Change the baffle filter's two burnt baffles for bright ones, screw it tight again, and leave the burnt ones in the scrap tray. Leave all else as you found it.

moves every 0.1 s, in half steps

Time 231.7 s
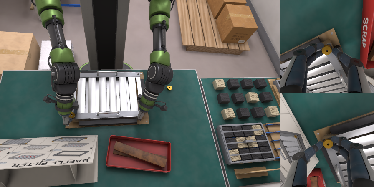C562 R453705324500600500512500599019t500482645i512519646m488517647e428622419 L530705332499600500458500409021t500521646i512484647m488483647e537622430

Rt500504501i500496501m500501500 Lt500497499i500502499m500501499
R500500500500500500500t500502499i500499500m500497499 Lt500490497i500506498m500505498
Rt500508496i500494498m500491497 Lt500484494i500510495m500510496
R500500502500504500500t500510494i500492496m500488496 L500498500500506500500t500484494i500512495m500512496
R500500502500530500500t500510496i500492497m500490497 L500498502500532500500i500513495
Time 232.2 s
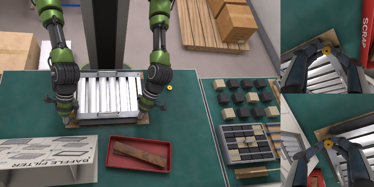C562 R453705324500600500513500599016t500484644i512517646m488516646e428622419 L530705332500600500456500410015t500517644i512485646m488485646e537622430

R500498502500564500500m500489497 L500498502500564500500t500487495
R498498502500598500500t500510497m500490497 L498498504500598500500
R498498502500622500500 L498498504500622500500m500511496
R498498502500636502500t500511496i500493498 L498498504500636502500
R498498502500642502500t500513495i500492497m500489496 L498498504500642502500
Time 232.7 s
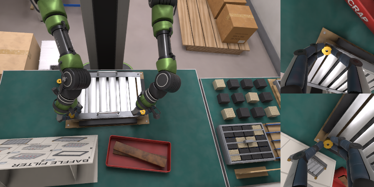C562 R453705325501600501576499565015t500483645i512516646m488515646e431621412 L530705333501600500407501463015t500517644i512486646m488485646e538622422

R498498502500644502500t500514494i500490497m500488496 L498498504500644502500
R500498502500644502500t500515494 L500498504502644502500
R500498502502644502500m500487495 L500498504502644502500
R500498502502644502500 L500496504502644502500
R500498502502644500500 L500496504502644502500
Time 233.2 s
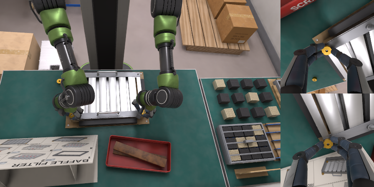C562 R453705325501600499595499470015t500484644i512516646m488515646e438618396 L530706333501600499419501559015t500517644i512486646m488485646e539618405

R502498502502644500500 L500496504504644500500
R502498502502646500500 L500498504502644500500
R502498502504646500500 L500498504502644498500
R502498500502646498500 L502496504502642500500
R502498500502644498500 L502496504502642498500
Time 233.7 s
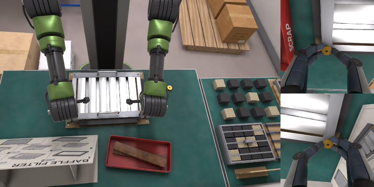C562 R453705325499600499525500403015t500484644i512516646m488515646e437614385 L531706333500600499507501600015t500517644i512485646m488485646e535615396

R502498500502644498500 L502498502502644498500
R502498500500644496500 L502498502502644498500
R502498498500646496500 L502498502502644498500
R502496498500646496500 L502498502500644498500
R502496498500646498500 L502498502500644498500
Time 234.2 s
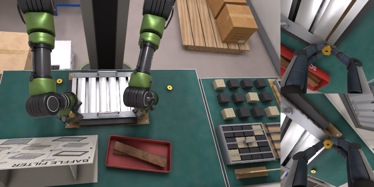C562 R453705325499600500432499427015t500483645i512516646m488515646e431617391 L531706333499600500588501548015t500517644i512485646m488485646e531617402

R500498498498646498500 L502498502500644498500
R500498498498646498500 L502498500500644498500
R500498498498646496500 L500498502498644498500
R500498498496648496500 L500498502498644498500
R498496498496646498500 L500498502498642500500
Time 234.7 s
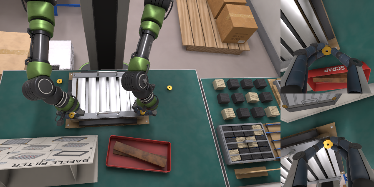C562 R454706325499600501402499519015t500483645i512516646m488515646e428621407 L531706332500600501587501451015t500517644i512486646m488485646e534621419

R498496498496634498500 L500498500498632500500
R498496498496616498500t500511496i500493497m500491497 L500496500496614500500t500490497i500509497m500508497
R498496498496588498500t500504499i500498499m500497499 L500496500496588500500t500497499i500503499m500503499
R500496500494562498500t500499500i500501500m500501500 L500496500496560502500t500501500i500499500m500499500
R500498500496536500500t500498500i500502500m500502500 L500498500496536502500t500502500i500498500m500498500
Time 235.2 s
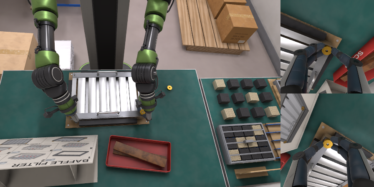C562 R453705325500600501436499577018t500481645i512517646m488516647e427622418 L531705332501600501537501407018t500519645i512484647m488484646e536622429

R500498500496518500500t500497500i500503500m500503500 Lt500503500i500497500m500497500
Rt500497500i500504500m500504500 Lt500504500i500496500m500496500
Rt500491500i500510500m500511500 Lt500509501i500489500m500490500
Ri500508500m500509500 Lt500507501m500489500
R500498500t500494500 Li500493500m500493500
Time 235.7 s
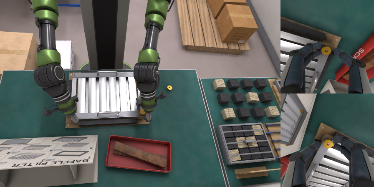C562 R453705324500600500439500580036t500473645i512526646m488526647e427622419 L531705332500600500532500405036t500527645i512474647m488474646e536622430

hold
R500496502500484500500 L500496504500482500500t500501500
R500494502500452500500 L500494504500452500500
R500494504500418500500 L500492502500416500500
R500494502500388500500 L500492502500388500500
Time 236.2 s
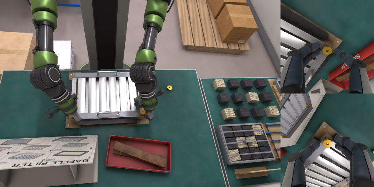C562 R453705325499600500420499559038t500472645i512527646m488527647e427622417 L531705333499600500558501419038t500528646i512473647m488472646e536622428

R502494502500368500500 L502494500500368500500
R502494500500358498500 L502496500500358498500
R502494500500354498500 L502496500500356498500
R502496502500354498500 L502496502500354498500
R500496504502354498500 L502496504502354498500
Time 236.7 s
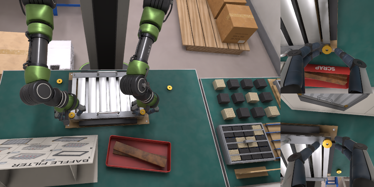C562 R453705325499600498406499466038t500472645i512527646m488527647e429620403 L531705333499600499600501503038t500528646i512473647m488472646e532620414

R500496506502354498500 L502496504502354498500
R500496504504354500500 L500496504504354498500
R500496504502354500500 L500496506504354500500
R500498504502356502500 L500496506504354500500
R500498504502356502500 L500498506502354502500
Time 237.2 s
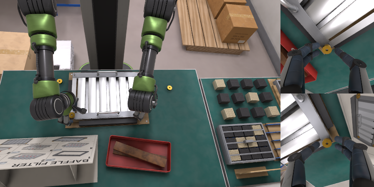C562 R453705325501600499480499402038t500472645i512527646m488527647e433616388 L531704333501600499549501587038t500528646i512473647m488472646e532616399

R500496504502354502500 L498498504502354502500
R498496504502354502500 L498498504502354502500
R498496504502354502500 L498496504502354502500
R498498504500354504500 L500496504502356502500
R498498502500354502500 L500498504502356502500
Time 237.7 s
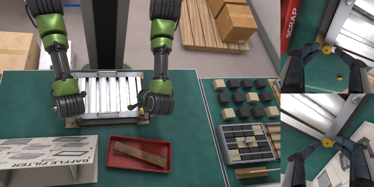C562 R453704325501600500573499432038t500472645i512527646m488527647e438615388 L530704333501600499452501588038t500528646i512473647m488472646e537616398

R498498502500354502500 L498498502500354502500
R498498502500354502500 L498498502500354502500
R498498502498354502500 L498496502500354502500
R498498502498354502500 L498496502500354502500
R500498502498354502500 L498498500498354502500
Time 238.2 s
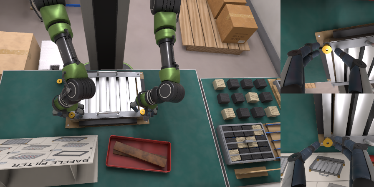C562 R453704325501600501596499527038t500472645i512527646m488527647e436619401 L530704333501600501400501505038t500528646i512473647m488472646e539620411

R500498500498354502500t500504500i500496500m500495500 L498500500498354502500t500495500i500505500m500505500
R500500500496354500500 L500500500498354500500
R500502500496360500500t500504500m500495500 L500502500496360500500t500495500i500505500
R502504500496368498500t500504500i500496500m500495500 L500504500496368500500t500495500i500506500m500505500
R500504500496396498500t500504500i500496500m500495500 L500504498494396500500t500495500i500505500m500505500
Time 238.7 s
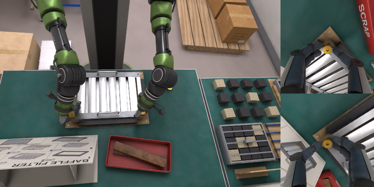C562 R453705325499600502531498595028t500477645i512522646m488521647e429622416 L530705333500600502441502420026t500522646i512479647m488478646e537622427

R500502498494436498500t500504500m500495500 L500502498494436500500t500495500i500505500
Rt500504501i500496501m500495500 L500500498496470500500t500501500i500506500m500505500
Rt500504501i500496501m500495500 Lt500502500i500505500m500505500
Rt500505500i500496500m500499500 Li500506500
Rt500506500i500498500 Lt500498500i500502500m500501500
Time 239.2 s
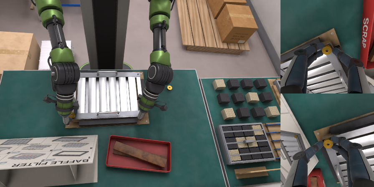C562 R453705324499600500512500599019t500482646i512518647m488518647e428622419 L530705332499600500458500409021t500522646i512485647m488483647e537622430

Rt500504499i500497499m500496499 Lt500492497i500505497m500504498
Rt500509496i500492497m500491497 Lt500486495i500510496m500508497
R500500502500506500500t500514493i500487495m500486495 L498498500500506500500t500482492i500515493m500513494
R500500502500532500500t500518491i500485494m500484493 L498498502500532500500t500477489i500519491m500518492
R500498502500564500500m500484494 L500498502500564500500i500520491m500519492
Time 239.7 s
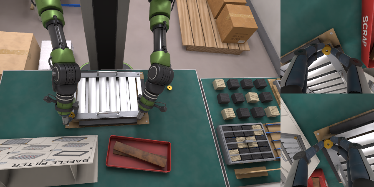C562 R453705324500600500521500598015t500484645i512516646m488516646e428622419 L530706332500600501450500413014t500517644i512486646m488485645e537622430

R498498504500598500500i500486495 L498498504500598500500t500478489i500520491
R498498504500624500500t500518492i500485495m500484494 L498496504498624500500
R498498502500638502500t500521490i500484494m500483493 L498496504498638502500
R500498502500644502500t500524488i500482493m500481492 L498496504500644502500m500517493
R500498502500646502500t500525487i500481492m500480491 L500496504500646502500
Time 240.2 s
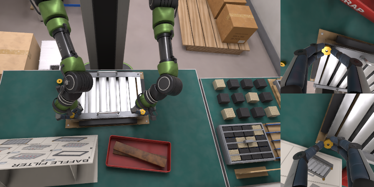C562 R453706325501600500588499547014t500484645i512516646m488515646e433621409 L530706333501600500401501483013t500517644i512486646m488486645e538621419

R500496504500646502500 L500496504502646502500
R500496502502646502500t500524488 L500496504502646502500
R500496502502646502500 L500496504502646502500
R502496502504646502500 L500496504502644502500
R502496502504646500500 L502496504504644500500
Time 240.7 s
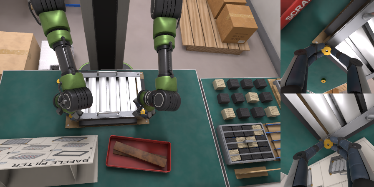C562 R453706325501600499591499459014t500484644i512515646m488515646e438617393 L530706333501600499427501568013t500516644i512486646m488486645e538617402

R502496502502646500500 L502496504504644500500
R502496502502646500500 L502496504502646500500
R502496500502648500500 L502496504502646500500
R502496500502648498500 L502496502502646498500
R502496500502648498500 L502496502502644498500
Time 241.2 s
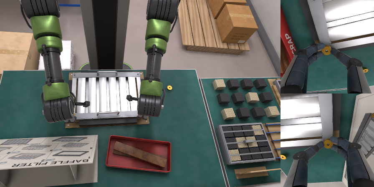C562 R453706325499600499502499400014t500484644i512515646m488515646e436614385 L531706333499600499530501595013t500516644i512486646m488486645e534615396

R500496498502646498500 L502496502502644498500
R500496498502646496500 L502496502500646498500
R500496498500648496500 L502496500500646498500
R500496498500648498500 L502496502500646498500
R500496498500648498500 L500496500500646496500
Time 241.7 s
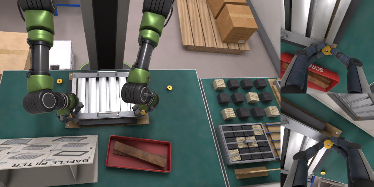C562 R454706325499600500416499446014t500484645i512515646m488515646e430618394 L531706333498600500597502525014t500516644i512486646m488485646e531618406

R500496498498648498500 L500496502500646496500
R500496498498648498500 L500496502498646498500
R498496500498648498500 L500496502498646498500
R498496500496646498500 L500496502498644500500
R498496500496640498500 L500496502498638500500
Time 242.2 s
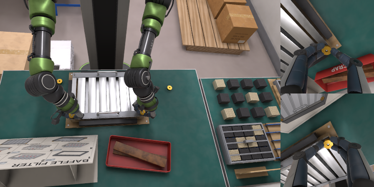C562 R453706324498600501409498542014t500484645i512515646m488516646e428621411 L531706332499600502572502431014t500517644i512485646m488486646e535622423

R498496500496624498500 L500498502496624500500
R502496502496588496500i500486494m500477490 L500496502496586500500
Ri500490495m500476490 L504496504496548500500t500479491i500525489m500513494
hold
R504496504i500491496m500474489 Li500527488m500510495
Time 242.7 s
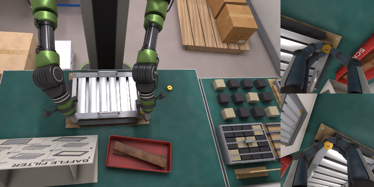C562 R453706324500600501439500579013t500484644i512510645m488518647e427622418 L530706332500600500533500406013t500516644i512482647m488490645e536622430

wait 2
L504498504
Rt500513495i500495498m500486496 Lt500489496i500515495m500505498
Rt500501500i500499500m500500501 Lt500501500i500501500m500501500
Rt500499500i500502500m500501500 Lt500502500i500499500m500499500
Rt500497500i500503500m500502500 Lt500503500i500498500m500498500
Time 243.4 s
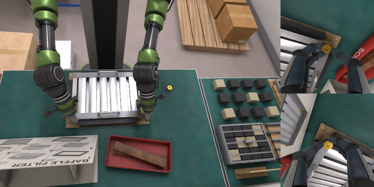C562 R453706324500600500439500579016t500482645i512512645m488520648e427622419 L530705332500600500532500405016t500518644i512480648m488488646e536622430

Rt500497499i500504499m500503499 Lt500503499i500497499m500497499
Rt500493499i500511500m500508499 Lt500508500i500492499m500489499
Rt500488500i500517501m500509500 Lt500511501i500491499m500483500
Rt500491501m500507500 Lt500508502m500483501
Ri500508501 Lt500505501m500491501
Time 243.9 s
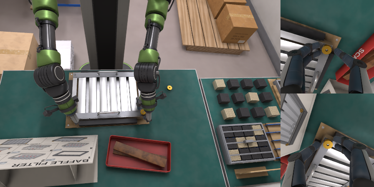C562 R454705324500600500439500579039t500471645i512527646m488528647e427622419 L531705332500600500532500405038t500528645i512472647m488473646e536622430

Lt500502501i500499500m500498501
R500490502 L500492502
R500478502 L500478502
R500462504 L500462504500498500500
R498446506500498500500 L500446504500496500500
